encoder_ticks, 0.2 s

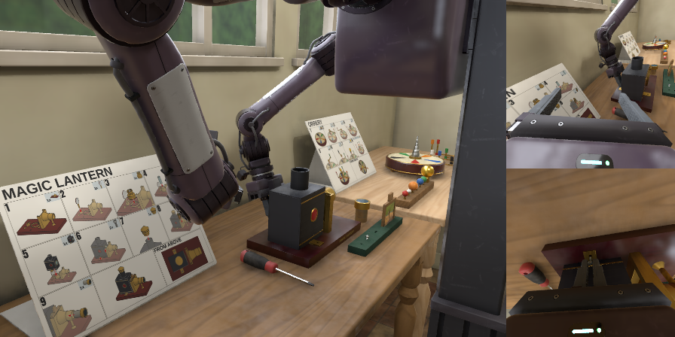R joints 69 21 -119 59 -64 16 -44, 423 -187 858, -36 3 -93, -8 -100 0, 8. L joints 50 76 -122 116 39 19 -148, 368 149 1053, 59 -78 -19, -80 -54 -26, 110. Torso joints 921. Base. Camera -179 750 1292, 57 -78 -25, -81 -59 2
2836,2281,700,2715,1318,2226,1545,8,2615,2912,657,3371,2495,2267,368,110,921,0,0,2048

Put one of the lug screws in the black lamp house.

2829,2275,697,2702,1322,2228,1542,0,2615,2912,657,3371,2495,2267,368,110,921,0,0,2048
